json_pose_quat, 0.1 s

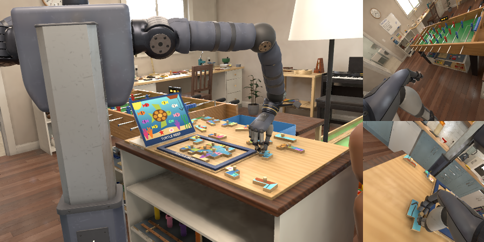R 183 -613 44, 0 0 -100, -53 85 0, 11, tips 15 34 125, 23 60 125, 6 60 126, -9 41 66, -21 39 59. L 540 219 387, 0 0 -100, -100 0 0, 96, tips 15 12 123, 21 -106 124, 4 -106 125, -13 -107 122, -28 -104 102. Base. Camera -908 -139 473, 96 -14 -25, -16 -99 -5
{"right": {"position": [0.183, -0.613, 0.044], "rotation": [0.001, -0.277, 0.961, 0.000], "gripper": 0.011, "thumb": [0.015, 0.034, 0.125], "index": [0.023, 0.060, 0.125], "middle": [0.006, 0.060, 0.126], "ring": [-0.009, 0.041, 0.066], "little": [-0.021, 0.039, 0.059]}, "left": {"position": [0.540, 0.219, 0.387], "rotation": [0.000, 0.707, -0.707, 0.000], "gripper": 0.096, "thumb": [0.015, 0.012, 0.123], "index": [0.021, -0.106, 0.124], "middle": [0.004, -0.106, 0.125], "ring": [-0.013, -0.107, 0.122], "little": [-0.028, -0.104, 0.102]}, "base": [0.000, 0.000, 0.000]}

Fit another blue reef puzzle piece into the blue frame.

{"right": {"position": [0.182, -0.611, 0.039], "rotation": [0.002, -0.278, 0.961, -0.001], "gripper": 0.002, "thumb": [0.015, 0.039, 0.125], "index": [0.023, 0.055, 0.125], "middle": [0.006, 0.054, 0.126]}}
